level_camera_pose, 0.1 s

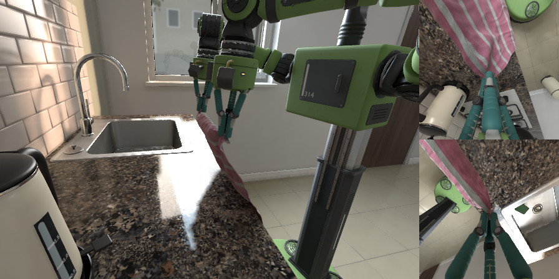R -19 137 637, -8 100 -2, -97 -8 -24, 7. L 38 135 406, -8 100 -2, 97 8 24, 4. Camera 1251, 1 36 93, 100 -4 0
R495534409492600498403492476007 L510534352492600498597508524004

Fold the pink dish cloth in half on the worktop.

R482541406487599497404486476006 L496541348487599497596514524000
